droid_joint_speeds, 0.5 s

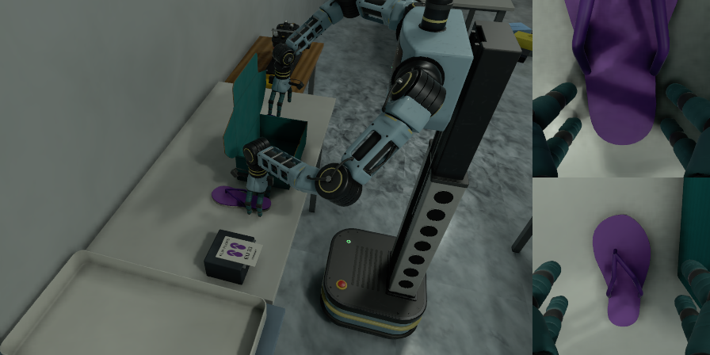R joints 94 40 -126 85 -86 55 142, 519 -242 865, 5 -1 -100, 13 99 0, 105, tips 19 -61 131, 19 60 131, -19 60 131, -19 -61 131. L joints 32 36 -52 83 -133 82 -56, 469 227 777, 0 0 -100, -1 -100 0, 77, tips 19 47 131, 19 -47 131, -19 -47 131, -19 47 131. Torso joints 762. Base. Camera 192 1078 1709, 21 -71 -68, -96 -28 -1

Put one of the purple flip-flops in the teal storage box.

[0.00, 0.00, 0.00, 0.00, 0.00, 0.00, 0.00, 0.06, 0.000, 0.000, 0.000, 0.000, 0.000, 0.000, 0.000, 0.000, 0.000, 0.000, 0.000, 0.000, 0.00, 0.00, 0.00, 0.00, 0.00, 0.00, 0.00, 0.49, 0.000, -0.024, 0.000, 0.000, 0.025, 0.000, 0.000, 0.025, 0.000, 0.000, -0.025, 0.000, 0.000, 0.000, 0.000, 0.000]
